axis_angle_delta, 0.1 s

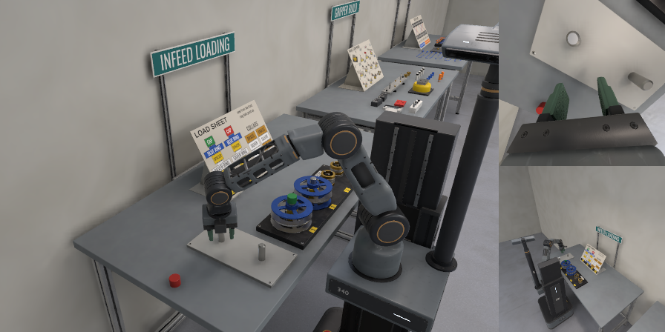R 316 -391 104, -19 -15 -97, -64 77 1, 49. Base. Camera 1013 201 824, -72 -50 -48, -57 82 -1

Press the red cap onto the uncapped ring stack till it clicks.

position: 6.4 -2.2 -1.8; rotation: 0.65 -0.76 -0.01 6.0; gripper: 5.0
base: 0.0 0.0 0.0
